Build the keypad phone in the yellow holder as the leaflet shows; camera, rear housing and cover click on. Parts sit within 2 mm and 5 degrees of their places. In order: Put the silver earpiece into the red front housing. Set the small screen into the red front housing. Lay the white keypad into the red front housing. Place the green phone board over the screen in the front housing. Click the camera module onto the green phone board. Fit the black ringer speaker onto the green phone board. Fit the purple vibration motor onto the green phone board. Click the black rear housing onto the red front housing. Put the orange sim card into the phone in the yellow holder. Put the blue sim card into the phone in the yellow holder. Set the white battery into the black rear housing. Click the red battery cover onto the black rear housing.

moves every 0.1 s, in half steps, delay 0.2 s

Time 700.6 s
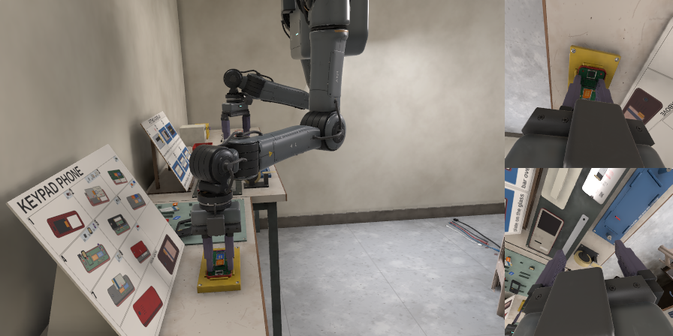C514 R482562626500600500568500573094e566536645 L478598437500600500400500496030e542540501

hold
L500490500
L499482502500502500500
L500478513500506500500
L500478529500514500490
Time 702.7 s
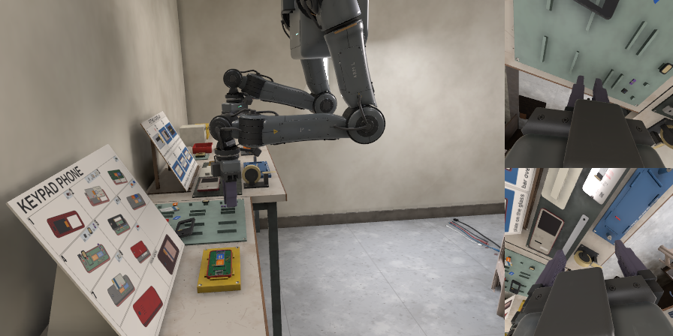C514 R482562626500600500568500573094e566536645 L480592521500600500477500597020e568537508

L502522563500530500500
L500524538500518500500
L499518517
L500512504503502499500
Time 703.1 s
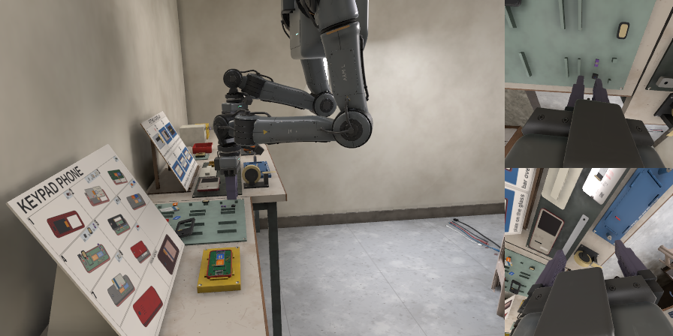C514 R482562627500600500568500573094e566536645 L480595541500600499509501600020e561539504

hold
hold
hold
L497506501
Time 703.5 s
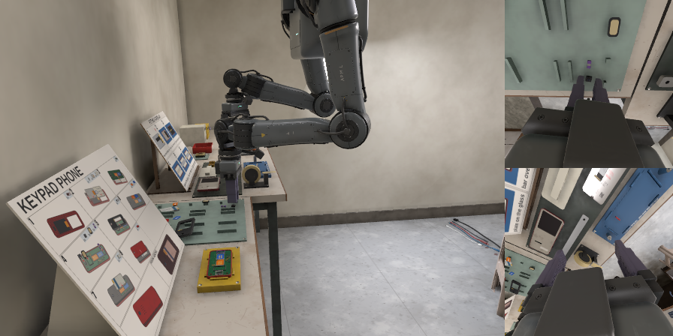C514 R482562627500600500568500573094e566536645 L480598543500600500513500599020e560539504

L497512501500502500500
L498514499
L500514500
L500512500
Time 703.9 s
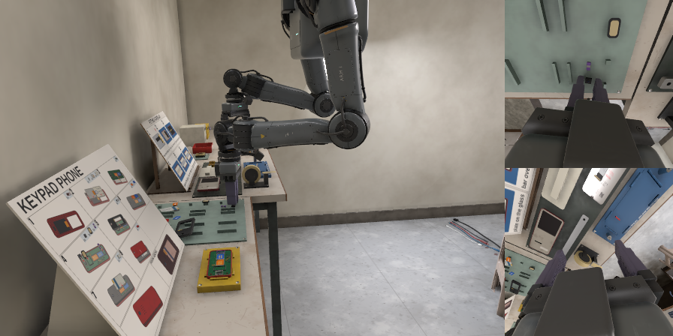C514 R482562627500600500568500573094e566536645 L480599543500600500514500599020e559539504

L500508500
hold
hold
L500500500
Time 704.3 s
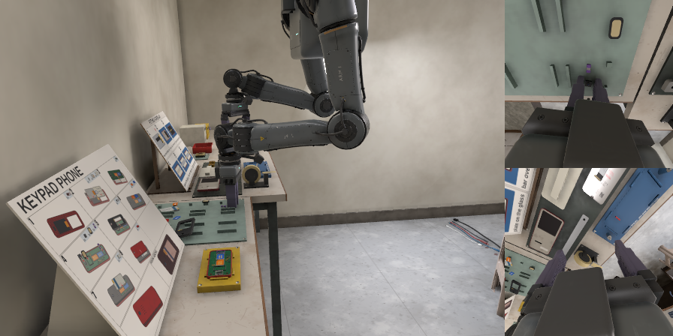C514 R482562627500600500568500573094e566536645 L480601543500600500514500599020e559539502

hold
L500500500500500500486
hold
hold
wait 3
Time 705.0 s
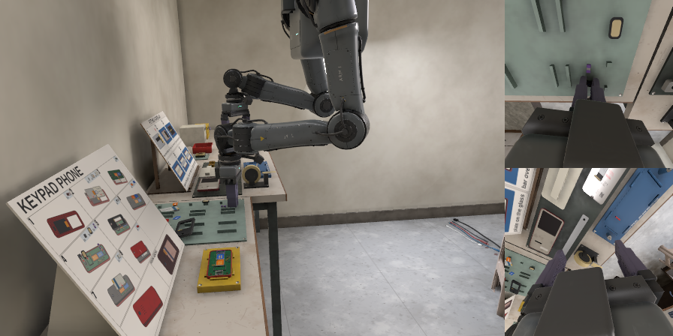C514 R482562627500600500568500573094e566536645 L480601543500600500514500599011e559539502

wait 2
L500492500
L500484500
L500476500
L499470497
L500468487
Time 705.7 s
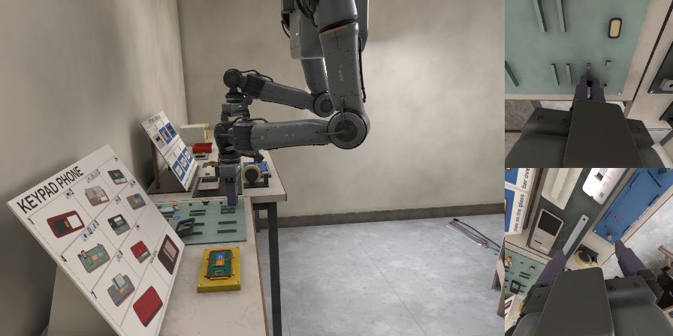C514 R482562627500600500568500573094e566536645 L480600543500600500514500599010e559539503

L500470471500498500500
L499480440
L498486415500496500500
L497494393498494499500
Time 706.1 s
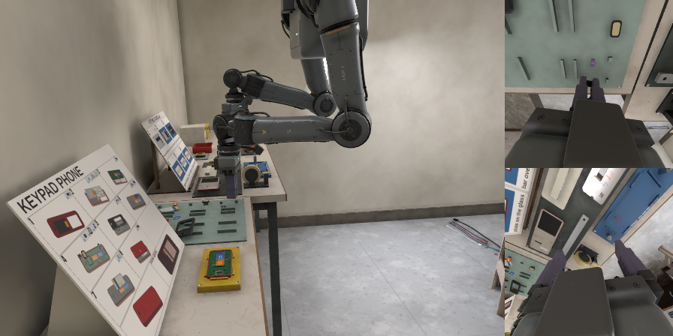C514 R482562627500600500568500573094e566536645 L480593540500600500513500599010e562539506

L497498379497494501500
L497500373499494502500e505496537
L498500371500494500500
L497500373498494499500
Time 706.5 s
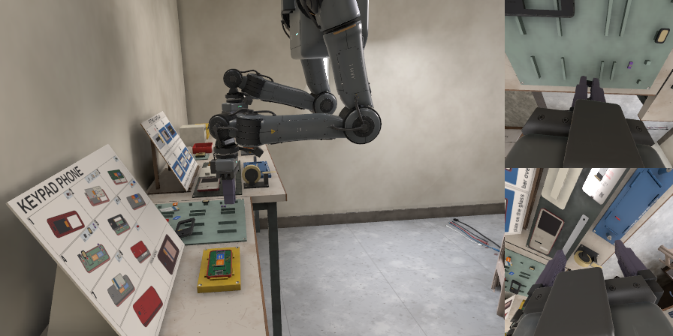C514 R482562627500600500568500573094e566536645 L479591518500600500510500600010e568537512

L495500374497494501500
L494500371497494501500
L496498372498494499500
L494498371498494499500
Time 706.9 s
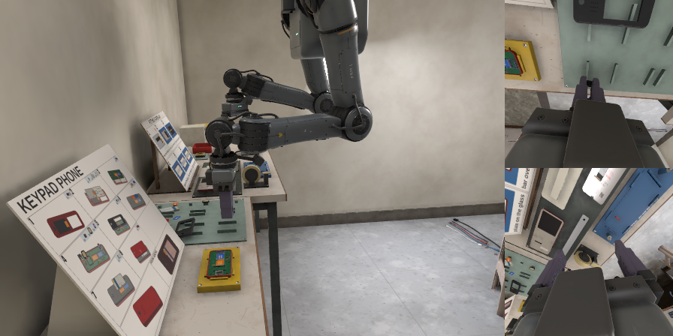C514 R482562627500600500568500573094e566536645 L479591490500600501505499600010e562538520

L494498371497494501500
L494498371497494501500
L495500374500494500500
L494502385500496500500
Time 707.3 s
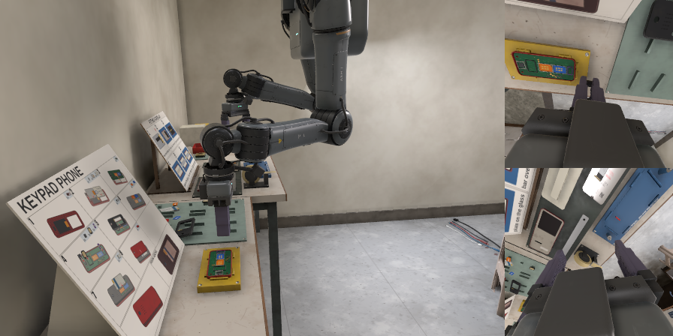C514 R482562627500600500568500573094e566536645 L478591462500600500501500600010e549540516

L496506401497496501500
L497512430
L498516457500498500500
L498512481
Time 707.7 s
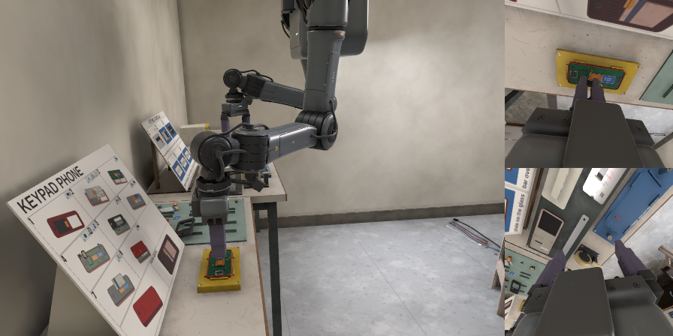C514 R482562626500600500568500573094e566536645 L478592438500600500497500600010e538540503

L498506495
hold
hold
hold
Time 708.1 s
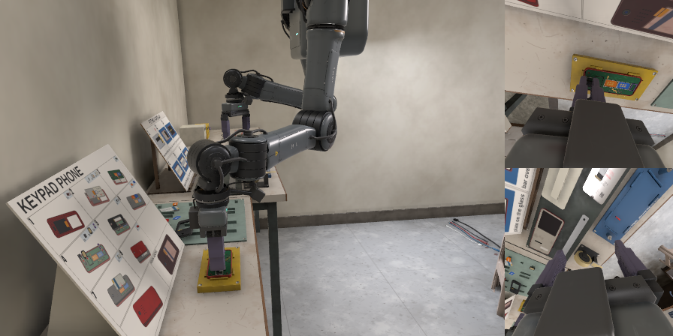C514 R482562626500600500568500573094e566536645 L477595432500600500496500600010e536539498

L499504502
L501508503
L502510501500498500500
L500508500
L500506500
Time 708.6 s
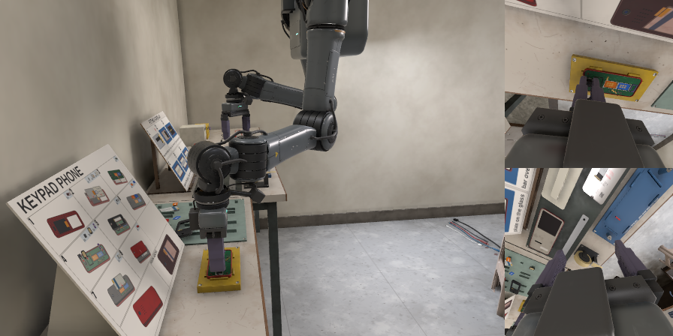C514 R482562627500600500568500573094e566536645 L477596432500600500496500600010e537539498

hold
hold
hold
hold
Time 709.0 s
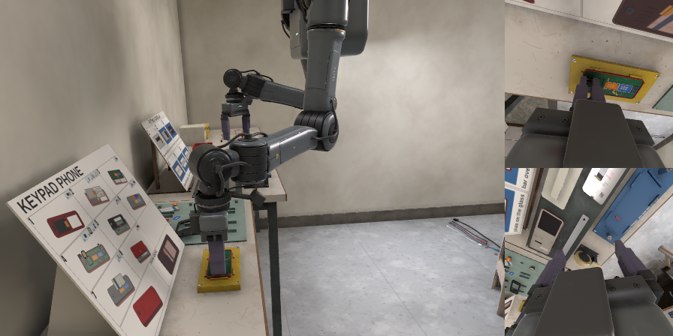C514 R482562627500600500568500573094e566536645 L478597432500600500495500600010e537539498

L500504500
L500508500
L502510501
L503512504
L503516504
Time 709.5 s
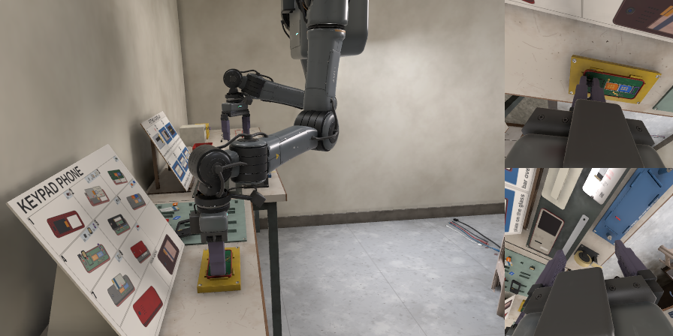C514 R482562626500600500568500573094e566536645 L478597432500600500495500600010e537539498

L503518504
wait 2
L503514504
L501510503
L501506503
L500502500
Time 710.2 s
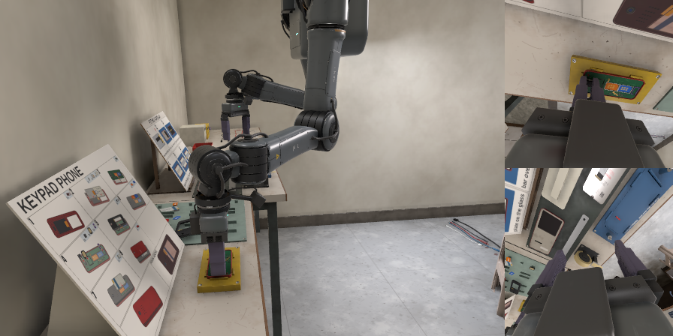C514 R482562626500600500568500573094e566536645 L478598432500600500495500600010e538539498

L500500500
L500500500500500500510
L500500500500500500506
hold
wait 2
